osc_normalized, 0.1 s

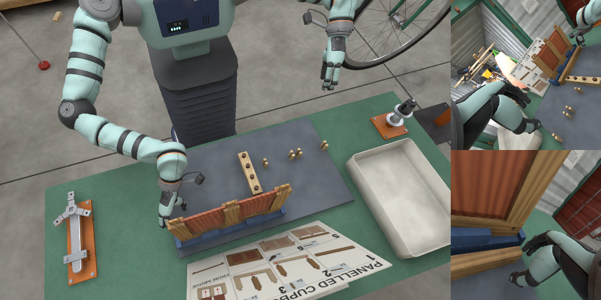R 596 -192 53, 19 16 -97, 65 -76 0, 44, tips 12 11 104, 18 68 105, 4 68 105. L 417 299 282, 19 -7 -98, -92 34 -20, 34, tips 13 -16 105, 18 -63 105, 4 -63 105. Base. Camera 814 -98 832, -44 12 -89, 29 96 -2

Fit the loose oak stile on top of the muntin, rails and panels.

[-0.001, 0.000, -0.045, 0.000, 0.000, 0.000, -0.10, 0.000, 0.000, 0.000, 0.000, 0.000, 0.000, 0.000, 0.000, 0.000, 0.000, 0.000, 0.000, 0.000, 0.000, 0.000, 0.15, 0.000, 0.000, 0.000, 0.000, 0.000, 0.000, 0.000, 0.000, 0.000, 0.000, 0.000, 0.000]
